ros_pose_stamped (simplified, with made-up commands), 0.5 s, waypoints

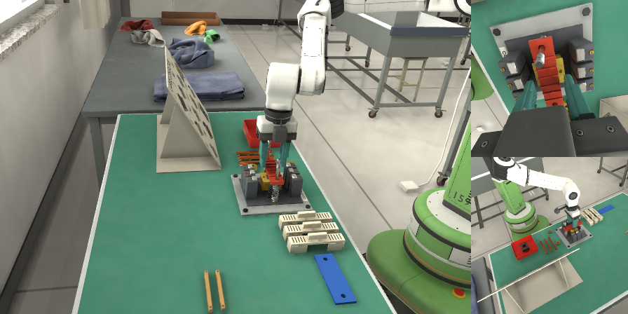R 834 -112 103, 1 0 -100, 93 -38 1, 44. Base. Camera 1410 636 639, -46 -74 -49, -86 50 4
pose: {position: {x: 0.8339, y: -0.1120, z: 0.1032}, orientation: {x: 0.829, y: 0.559, z: 0.003, w: 0.003}}
gripper: {position: 0.0437}
base: {forward: 0.0000, left: 0.0000, turn_left: 0.000}

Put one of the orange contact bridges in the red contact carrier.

pose: {position: {x: 0.8078, y: -0.1514, z: 0.1666}, orientation: {x: 0.935, y: 0.355, z: -0.001, w: 0.002}}
gripper: {position: 0.0215}
base: {forward: -0.0001, left: 0.0001, turn_left: 0.000}
